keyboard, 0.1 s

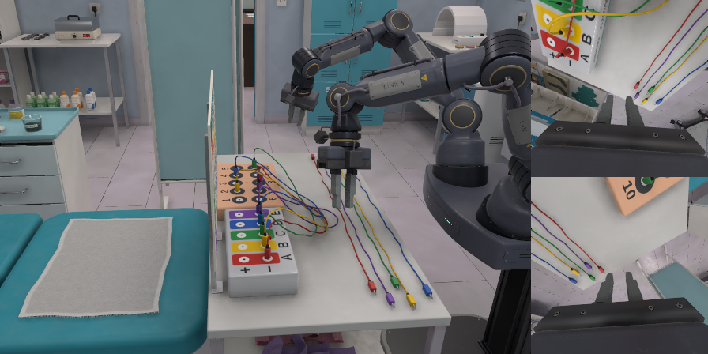R 102 495 1491, -9 92 39, -93 -22 30, 22. L 173 492 917, -1 92 -38, 91 17 38, 22. Base. Camera 672, 0 43 90, 100 -1 0

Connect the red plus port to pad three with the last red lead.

R> d13 f7 w12 i4 q2 l2 L> d12 f10 s7 k4 e2 l2
